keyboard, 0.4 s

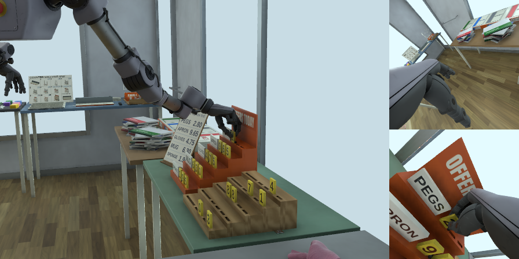R 146 352 1710, 35 89 -30, 91 -25 34, 6, tips 14 37 124, 21 58 126, 5 58 125, -12 43 56, -28 40 51. L -837 201 2017, 0 100 0, -24 0 -97, 96, tips 15 12 123, 26 -105 124, 5 -106 125, -16 -106 122, -40 -102 103. Base. Camera 547, 0 19 98, 100 2 0

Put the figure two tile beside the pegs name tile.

R> r7 z17 thumb 1 -11 0 index 1 7 0 middle 0 9 0 ring 0 -3 7 little 0 -1 4
